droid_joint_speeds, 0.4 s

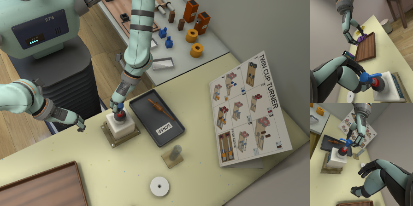R joints 111 68 -91 118 -109 53 -158, 483 -85 246, 0 1 -100, 72 70 0, 36, tips 12 15 105, 18 64 105, 4 64 106. L joints 145 48 -147 108 -159 -22 -70, 493 87 227, 0 0 -100, -40 91 0, 23, tips 13 -21 104, 18 -57 105, 3 -56 105. Torso joints 218. Base. Camera 842 -105 973, -33 36 -87, 59 80 10

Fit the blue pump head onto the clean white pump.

[0.00, 0.00, 0.00, 0.00, 0.00, 0.00, 0.00, 0.54, 0.000, 0.000, 0.000, 0.000, 0.000, 0.000, 0.000, 0.000, 0.000, -0.06, -0.01, 0.03, -0.01, -0.01, 0.05, -0.04, 0.90, 0.001, -0.005, -0.003, -0.001, 0.003, 0.000, 0.000, 0.001, -0.002, 0.000, 0.000, 0.000, 0.000]
